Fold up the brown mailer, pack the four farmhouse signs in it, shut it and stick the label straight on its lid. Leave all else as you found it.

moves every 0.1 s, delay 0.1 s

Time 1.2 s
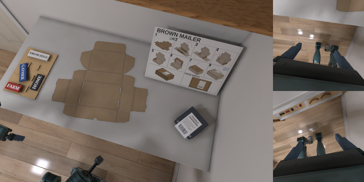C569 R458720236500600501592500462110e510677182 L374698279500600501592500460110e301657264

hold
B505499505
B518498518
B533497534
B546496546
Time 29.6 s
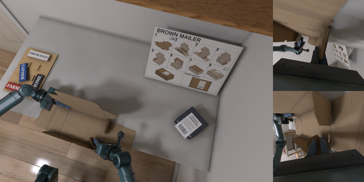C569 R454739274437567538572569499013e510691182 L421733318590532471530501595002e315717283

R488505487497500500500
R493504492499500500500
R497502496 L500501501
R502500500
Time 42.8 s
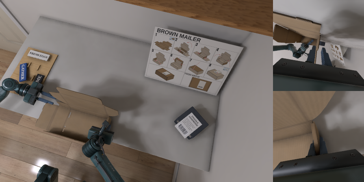C569 R468743295516582555596500473009e503702203 L398733327589535472531497595019e304716281

L496501511529513500500
L499501511530514500500e509488507
L499501511531514500500e507489506
L499500511531514500500
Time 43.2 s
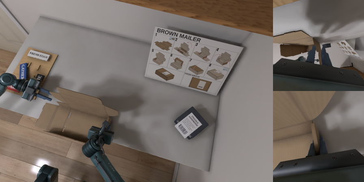C569 R468743295516582555596500473009e503702203 L395733331584547473547458578019e306713283

L502502508530513500500
L508503504530513500500
L515504498530514500500
L520505493530513499500
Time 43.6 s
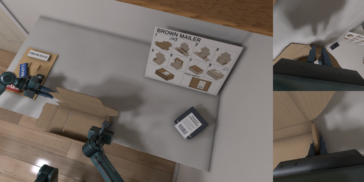C569 R468743295516582555596500473009e503702203 L397734334580557481559430540019e308711284

L522506490530513499500
L523506490530513500500e499502499
L515504485523511500500e493500498
L498500477511505500500
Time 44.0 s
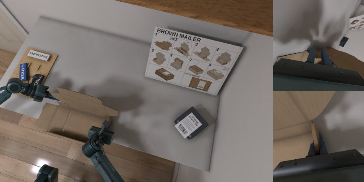C569 R468743295515582555596500473009e503702203 L407736329578563492562422494019e308712284

L490499472504499501500
L494498469505496504500
L505498468507495506500
L516498468507494506500
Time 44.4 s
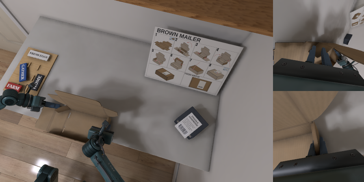C569 R467743295515582555597500475009e503702203 L405736317575566501566426487019e299712281

L524499475507495506500
L529501484507496506500
L529502495506496506500
L527502502505497507500
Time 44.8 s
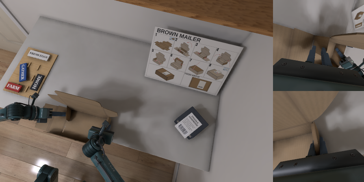C569 R468743295515582555597500474009e503702203 L415736308568572514573434484019e303709283

L523501507505498506500
L519502511504499504500
L514502513502499503500e517494504
L510502512
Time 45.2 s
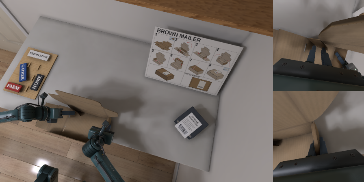C569 R468743295516582555596500473009e503702203 L424736311562576521578440482019e315708286

L506500509
hold
L493500496499500498500
L479499483498501496500
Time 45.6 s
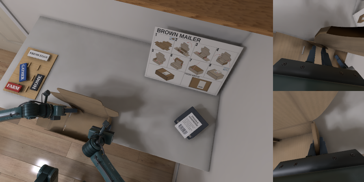C569 R468743295516582555596499472009e503702203 L426736314561576521579441483019e319706287

L463498483496502495500
L453497496495502495500
L449499499494504495500
L451499487493508495500
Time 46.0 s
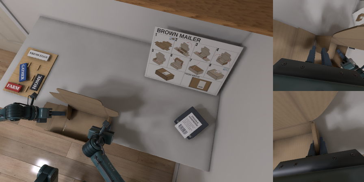C569 R468743295516582555596499473009e503702203 L409735310567572515574435484019e303708283

L453499475493511494500
L454499471492512494500
L460500466492512495500e459492472
L470502457493511495500
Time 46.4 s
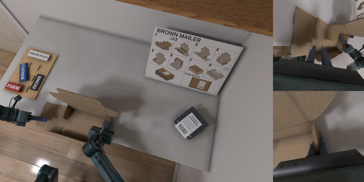C569 R468743295516582555596499473009e503702203 L389735300574567496565427481019e281708272

L486504455494508496500
L505504462496506497500
L521503474497504498500
L532502486
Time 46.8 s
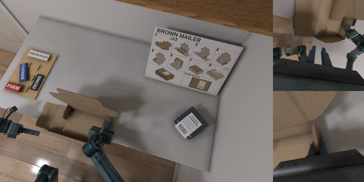C569 R468743295516582555596499473009e503702203 L386736283577562484559422479019e272706265

L529500502
L515499521
L507499531501500501500
L511498531501500502500
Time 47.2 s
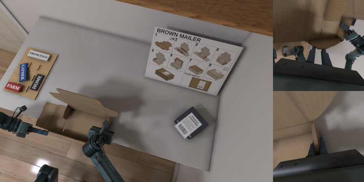C569 R468743295516582555596499473009e503702203 L395736286577562482559422480019e281710271

L522498526501500503500e529499519
L531499519501499504500
L533500510502499504500
L529501501501499503500
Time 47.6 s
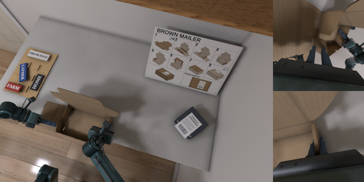C569 R468743295516582555596499472009e503702203 L405736295573566483562425479019e293711278

L524502493501499503500
L521501486501500503500
L517501482501500503500
L511501481
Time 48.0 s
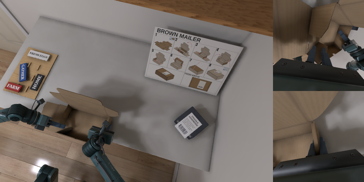C569 R468743295516582555596499473009e503702203 L415736291570569484566428478019e303710283

L506501482
L503501485
L502501490
L501501495
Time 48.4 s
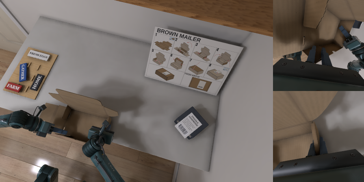C569 R468743295515582555597499474009e503702203 L418736285570570485567429478019e305710283

L497501507
L490500525
L477499533499500498500e482496495
L463498525499500497500
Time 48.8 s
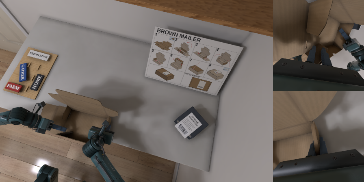C569 R468743295515582555597500474009e503702203 L415736291570570485567429478019e304710283

L465497515
L483499506
L497500501
hold
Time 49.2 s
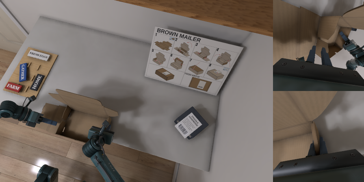C569 R468743295515582555596500474009e503702203 L404735296572568484565427478019e294709279

hold
hold
hold
L480499499505494499540
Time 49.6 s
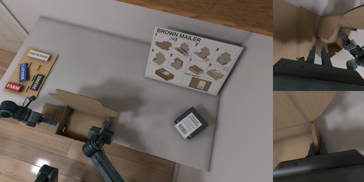C569 R468743295515582555596500474009e503702203 L404735296571568484565427478019e294709279

L460498497509488498500
L451498495511485497500
L453500495510486496500
L454507496506490494500
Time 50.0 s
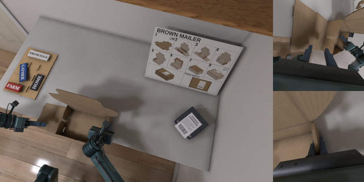C569 R468743295515582555596499474009e503702203 L387735295575566506566427480046e278706270

L456516497502494492500
L462522498499497491500
L467524499498499491500
L474528502498500492500
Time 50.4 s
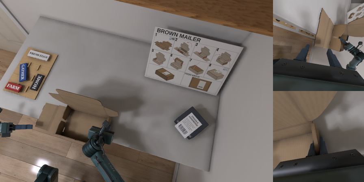C569 R468743295515582555596499474009e503702203 L369742294581556514558420484059e260698252

L483535504498500494500
L496537505499500496500
L510533506
L519520508
